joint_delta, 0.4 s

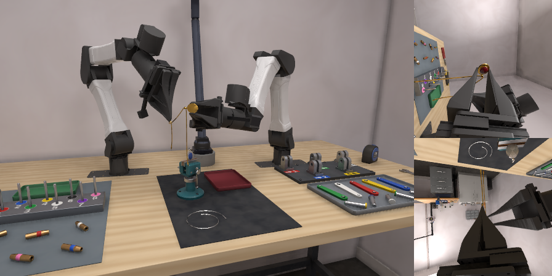R joints 35 -31 119 37 93 -5, 313 -137 1043, 70 43 -57, -58 81 -9, 0. L joints 52 10 137 -69 81 -97, 375 -80 1069, 47 -86 20, -24 10 97, 20. Camera 984 -165 1132, -96 18 -21, 18 98 0

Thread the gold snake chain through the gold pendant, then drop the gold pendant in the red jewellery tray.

R500500500500500500524 L500500500500500500497
